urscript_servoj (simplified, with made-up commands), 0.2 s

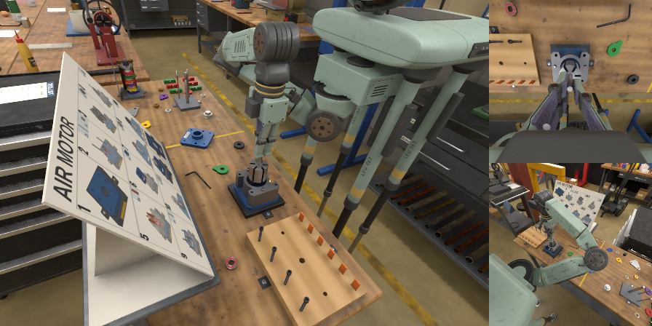R joints 51 109 -52 122 -52 108 -96, 523 87 156, 0 0 -100, -2 -100 0, 9. Torso joints 612. Base. Camera 812 504 524, -39 -66 -64, -89 46 7
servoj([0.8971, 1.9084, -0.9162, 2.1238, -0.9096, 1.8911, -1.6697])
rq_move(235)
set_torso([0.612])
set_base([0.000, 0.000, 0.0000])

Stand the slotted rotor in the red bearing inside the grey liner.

servoj([0.8978, 1.9054, -0.9182, 2.1280, -0.9123, 1.8889, -1.6685])
rq_move(255)
